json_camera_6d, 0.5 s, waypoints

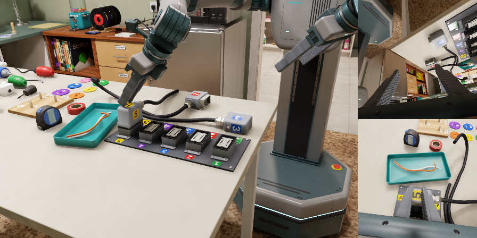R -148 -56 870, -51 63 59, 45 -39 81, 20. L 301 -149 819, -38 39 84, -81 29 -50, 90. Camera 436, -4 -90 -44
{"right": {"position": [-0.148, -0.056, 0.870], "rotation": [-0.731, -0.677, 0.083, 0.449, -0.386, 0.806], "gripper": 0.020}, "left": {"position": [0.301, -0.149, 0.819], "rotation": [0.437, 0.874, -0.211, -0.815, 0.285, -0.505], "gripper": 0.090}}

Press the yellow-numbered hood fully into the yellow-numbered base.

{"right": {"position": [-0.139, -0.026, 0.880], "rotation": [-0.759, -0.644, 0.094, 0.442, -0.405, 0.801], "gripper": 0.020}, "left": {"position": [0.300, -0.149, 0.820], "rotation": [0.439, 0.873, -0.211, -0.814, 0.287, -0.505], "gripper": 0.090}}
